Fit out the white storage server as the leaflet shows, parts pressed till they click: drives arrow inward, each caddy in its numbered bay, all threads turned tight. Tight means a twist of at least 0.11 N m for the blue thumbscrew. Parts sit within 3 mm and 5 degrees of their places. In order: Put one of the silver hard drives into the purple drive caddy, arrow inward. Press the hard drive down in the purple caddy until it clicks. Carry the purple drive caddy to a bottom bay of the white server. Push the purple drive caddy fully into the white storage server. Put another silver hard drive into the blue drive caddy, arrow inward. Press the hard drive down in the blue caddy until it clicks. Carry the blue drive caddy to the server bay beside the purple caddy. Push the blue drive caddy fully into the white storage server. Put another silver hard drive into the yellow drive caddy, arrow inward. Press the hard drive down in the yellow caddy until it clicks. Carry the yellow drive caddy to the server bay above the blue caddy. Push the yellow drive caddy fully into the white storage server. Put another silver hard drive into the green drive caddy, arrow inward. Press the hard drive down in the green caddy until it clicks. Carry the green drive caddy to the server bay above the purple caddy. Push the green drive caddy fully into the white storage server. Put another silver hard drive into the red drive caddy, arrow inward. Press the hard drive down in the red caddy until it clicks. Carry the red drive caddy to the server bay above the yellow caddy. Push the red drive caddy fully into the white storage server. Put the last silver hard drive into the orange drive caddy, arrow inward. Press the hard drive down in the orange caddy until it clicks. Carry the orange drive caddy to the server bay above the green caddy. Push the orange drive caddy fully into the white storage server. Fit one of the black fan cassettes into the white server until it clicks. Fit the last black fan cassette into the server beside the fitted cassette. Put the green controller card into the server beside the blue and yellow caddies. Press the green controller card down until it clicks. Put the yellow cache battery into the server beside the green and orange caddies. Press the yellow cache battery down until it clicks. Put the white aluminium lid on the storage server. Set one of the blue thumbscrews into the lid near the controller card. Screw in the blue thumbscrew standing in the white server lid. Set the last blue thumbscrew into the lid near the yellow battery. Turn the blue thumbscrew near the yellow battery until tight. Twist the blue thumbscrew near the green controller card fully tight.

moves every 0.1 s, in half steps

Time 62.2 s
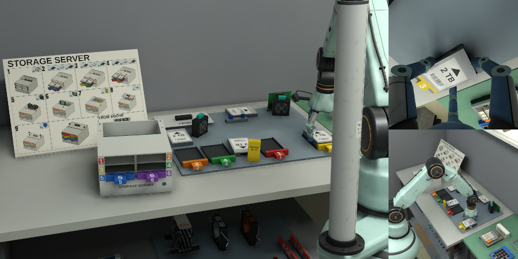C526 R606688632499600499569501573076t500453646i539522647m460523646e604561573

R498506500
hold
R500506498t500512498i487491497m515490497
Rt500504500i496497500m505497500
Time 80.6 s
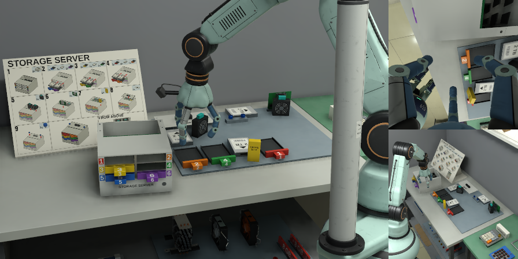C526 R503659569493600505542498591089t500447647i545527646m454526646e569545532

R567524597499530504500
R569526596499528502500
R571526596499528502500
R568524593499528504500
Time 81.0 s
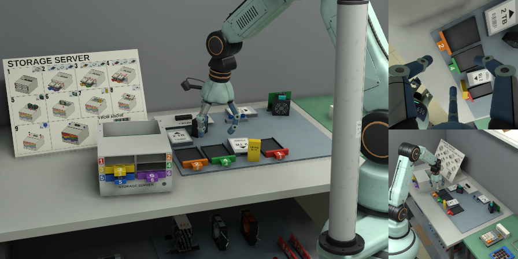C526 R518664590491599505561502580089t500447647i545527646m454526646e574546541

R569526596499528504500
R568532594499528504500
R565542591499528504500
R559552580499524504500
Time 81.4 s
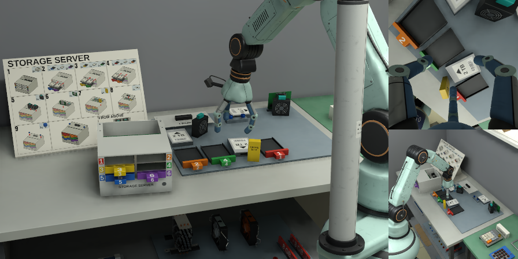C526 R533672610488599505576506565089t500447647i545527646m454526646e577551552

R551558574500522502500
R538546555500516502500
R523530534500510502500
R512512514
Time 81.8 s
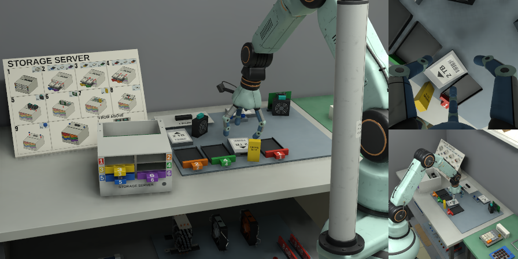C526 R540681621487599506582508557089t500447647i545527646m454526646e578557561

hold
hold
hold
hold
R499514502
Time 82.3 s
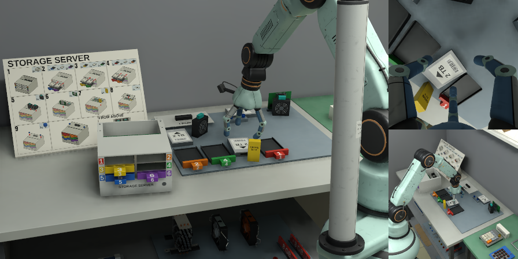C526 R540681621487599506582507557089t500447647i545527646m454526646e578557562

R499526502
R500530502
R499526502
R492514500
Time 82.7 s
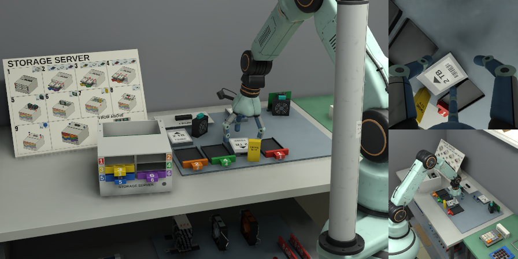C526 R540687621487599506582507557089t500447647i545527646m454526646e576561565

R485504497
R481500496
R478500495
R478500495
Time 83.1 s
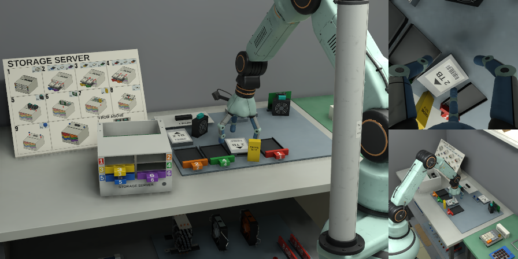C526 R536687621487599506582507557091t500447647i545527646m453529646e574562564

R483498496m502497500
R489488498m502496500
R498476500
R502472500
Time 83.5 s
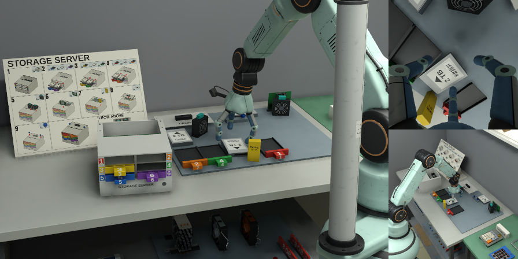C526 R534684620487599506582507557089t500447647i545527646m454525646e574561563

R502474500m501500500
R500484500m500501500
hold
hold
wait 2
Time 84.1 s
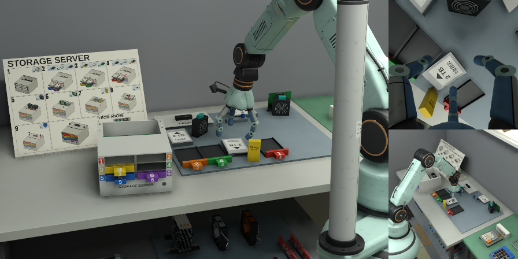C526 R534681620487599506582507557089t500447647i545527646m455526646e575559562

R503500495503490497500
R507498488508476492500
R515496478517454484500
R523496468523436476500
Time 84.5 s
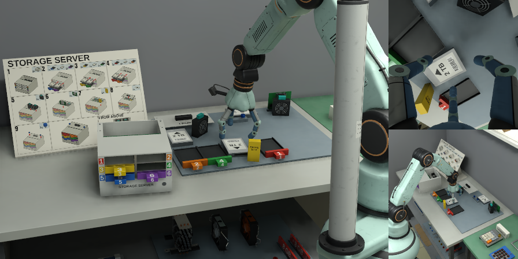C526 R536681618492599511570498571089t500447647i545527646m455526646e575557559

R526496463522426472500
R523496466520430471500
R517496475515446476500
R511498485508466484500
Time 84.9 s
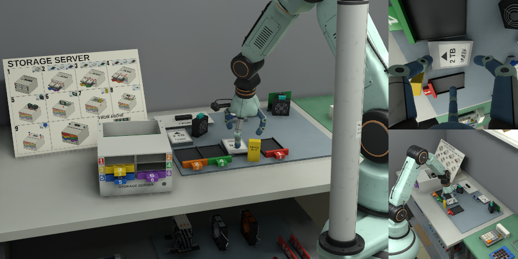C526 R541679611502597524525476594089t500447647i545527646m455526646e574552552

R507500494504486491500
hold
R500500500500500500500
hold
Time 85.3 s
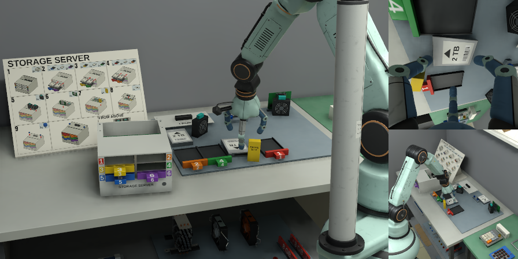C526 R541679610504597526518474595089t500447647i545527646m455526646e574551551

hold
R498514499
R495530497
R496534499500498500500
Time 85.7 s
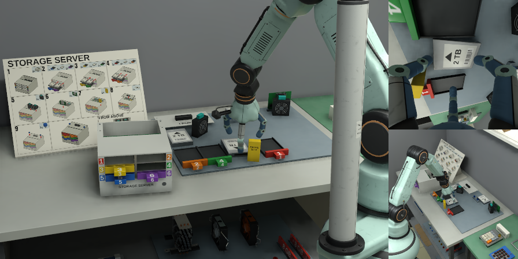C526 R541684610504597526518474595089t500447647i545527646m455526646e573553552

R498530500
R498516509
R497506515
R496500519
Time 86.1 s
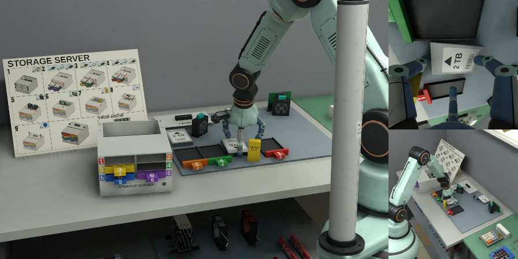C526 R540687611504597526517474595090t500445646i545527646m455526646e571556555

R495500522500500500500
R495500522t500502500
R495498520
R498486511t500503500
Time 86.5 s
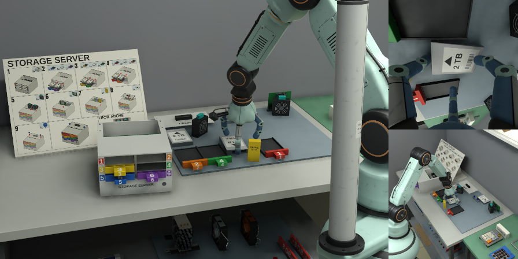C526 R539686616504597525517474595090t500446646i545527646m455526646e571557557

R500472502
R500466500
R500470500
R500482500t500499500
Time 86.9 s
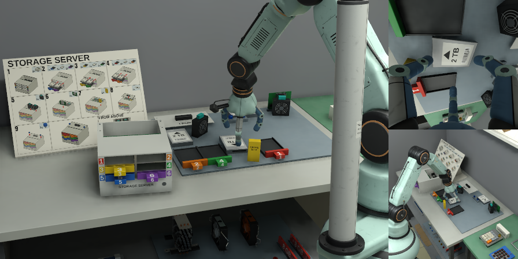C526 R539679616504597526517474595088t500448646i545527646m455526646e573554554

hold
hold
R500500500
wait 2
R496502501494492499500
R490506500485480497500
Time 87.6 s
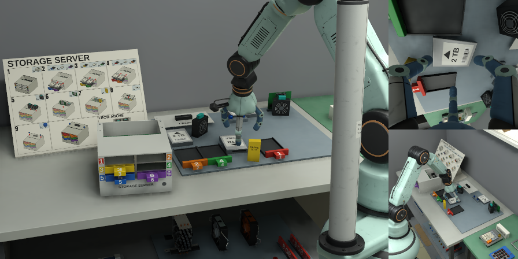C526 R539679616504597524515476596089t500447646i545527646m455526646e573554554

R484512502473464498500
R478516503465454500500
R480514503472460503500
R488508501482472502500
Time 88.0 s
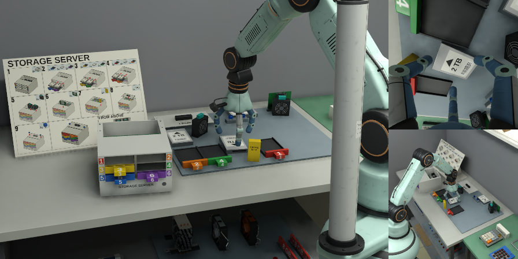C526 R535682616501600504487496599089t500447646i545527646m455526646e572560561

R494502499490484502500
hold
hold
hold
hold
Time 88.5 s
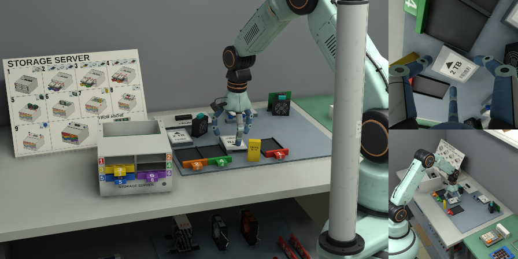C526 R535683616500600500480500598089t500447646i545527646m455526646e571561562

R502510500
R502518501
R502524501
R502526501500502498500
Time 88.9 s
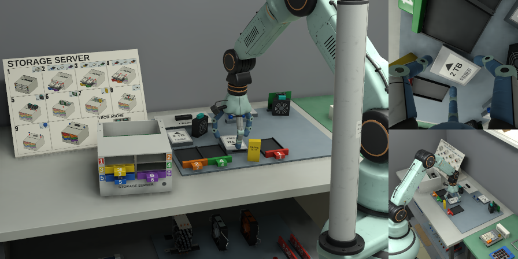C526 R535685616500600500480500598089t500447646i545527646m455526646e571563563

R502524501
R500518500
R500510500
hold
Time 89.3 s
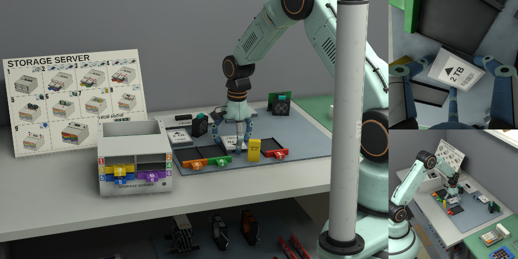C526 R535690616500600500481500598089t500447646i545527646m455526646e570565565

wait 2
Rt500505500i496497500m505497500
hold
Rt500505500i496497500
Rt500499500i496498500m504498500
Rt500503500
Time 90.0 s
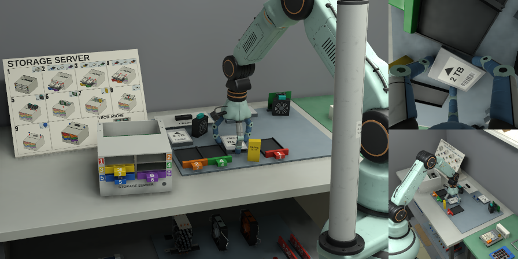C526 R535690616500600500481500598081t500450647i542524647m459523646e570565565

Rt500510499i489494499m511494499
Rt500517497i481489496m519489496
Rt500518497i479488495m521488495
Rt500516497
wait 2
R500486500
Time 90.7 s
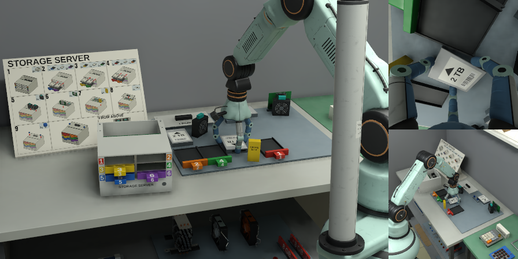C526 R535690616500600500481500598077t500453646i541523646m460523646e570565565

R500472498500496500500
R495466497500480502500
R493466496500460502500
R488472493500434500500
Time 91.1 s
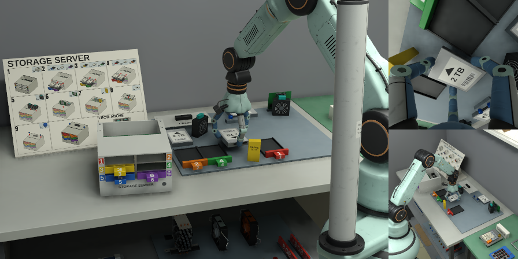C526 R534684616500600500467500594077t500453646i541523646m460523646e571562562

R483480490500412500500
R481490488500402500500
R481496488500402500500
R483500490500402500500
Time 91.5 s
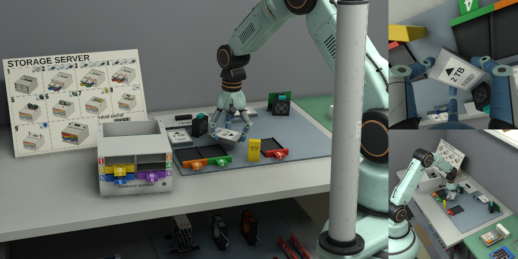C526 R530681613500600500409500542077t500453646i541523646m460522646e570561560

R483500490500402500500
R483500488500404502500
R481500488500400502500
R481500488500400500500i479490496
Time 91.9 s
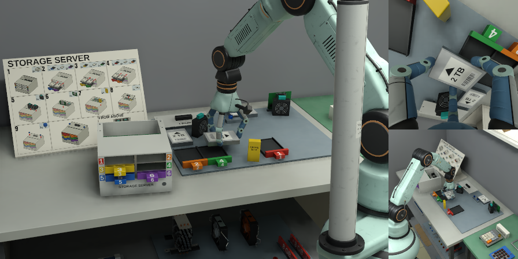C526 R526682611500600500405500469077t500453646i541523646m460522646e568561560

R483500488500402500500
R483500490500402502500
R481498490500400502500
R481498488500402500500
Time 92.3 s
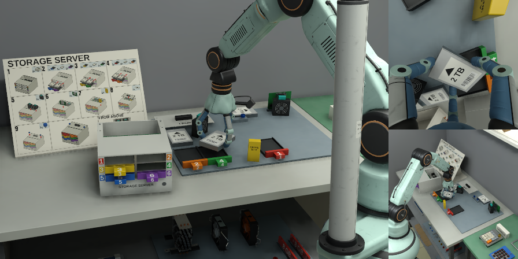C526 R522682609500600500451500413077t500453646i540523646m460522646e566562559

R481500488500402500500m521490495
R483506490500404502500
R485510491500412502500
R490510492500436500500
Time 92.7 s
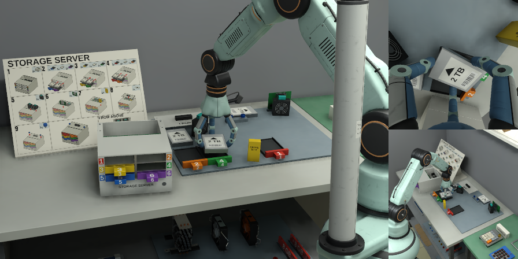C526 R518683606500600500517500401077t500453646i540523646m460522646e564563558

R492506494500458500500
R495502497500480500500
R500500500500494500500
hold
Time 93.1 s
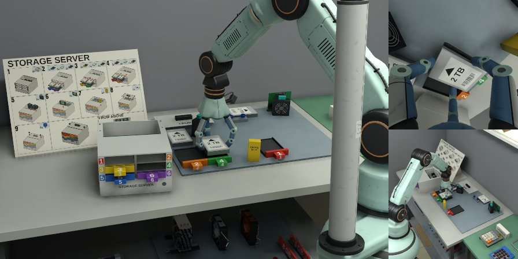C526 R518684606500600500531500405077t500453646i540523646m460522646e563564558

hold
hold
R500502498500500500500
R501506498500498500500
R501514498t500514498i479490495m522491495
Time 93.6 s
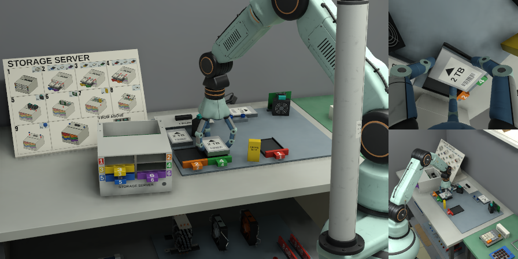C526 R518685606500600500531500405077t500453646i540523646m460522646e563564558

R502520500
R500520500
R500514500
R500506500
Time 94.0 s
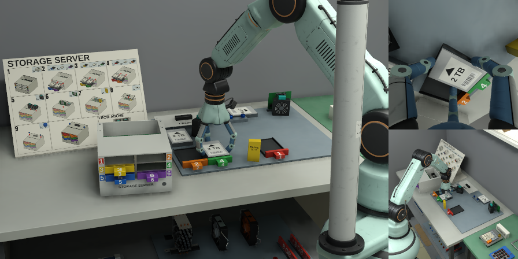C526 R518689605500600500531500405076t500454646i541523646m460523646e562566559

R500504500500500498500
R500504500
hold
Rt500510499i484493497m516493497
Rt500504500i494498500m505497500
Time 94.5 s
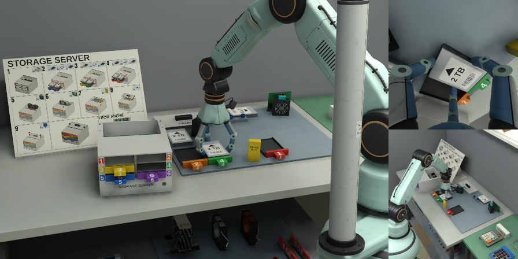C526 R518689605500600499531499405076t500454646i541523646m460523646e562566560

Rt500499500i501501500m499501500
Rt500497500i502501500m497502500
Rt500496500i503502500m496502501
Rm497502501
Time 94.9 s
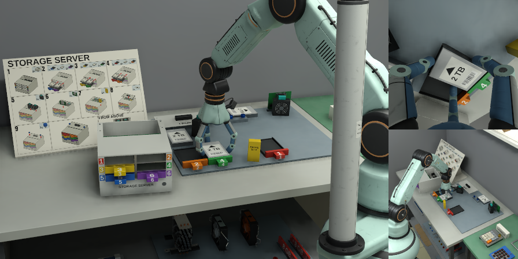C526 R518689606500600499531499405082t500451646i544524647m459524646e562566560

hold
hold
Rm497502500
R500498498
R500490498m496502500
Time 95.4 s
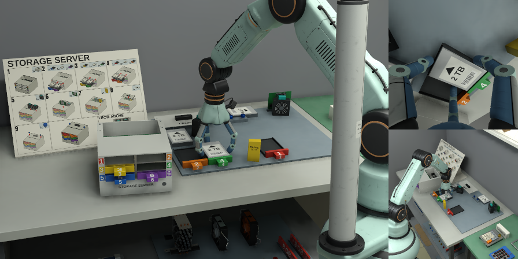C526 R518688605501600499531499405087t500449646i545525647m456526646e561566560

R500482500m499500500
R502482500
hold
R500498500
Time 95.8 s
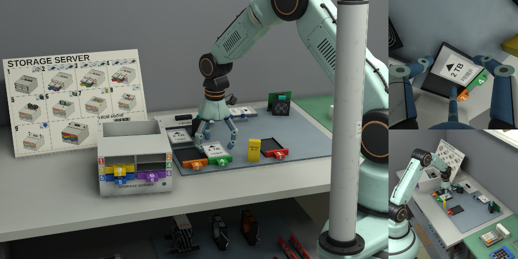C526 R518685605501600499531499405087t500449646i545525647m455526646e562564558

hold
hold
R504500499500514500500t500505500i495497500m505497500
R508498498500530500500i491495500m510495500
R511498495500550500500t500505500m509495500
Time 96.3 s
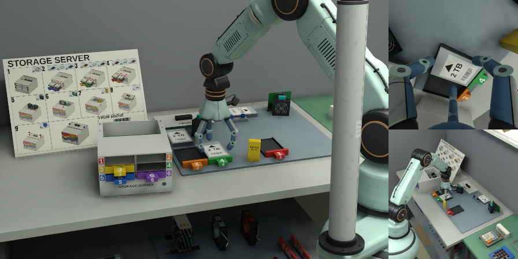C526 R519685605501600499521499402079t500452646i541523647m459524646e563564558

R513498495500564502500t500505500i495498500m504498500
R511498495502556501500t500505500i497499500m502498500
R507500496500538500500t500501500m501499500
R503500497500520500500t500507499i489493497m511493498
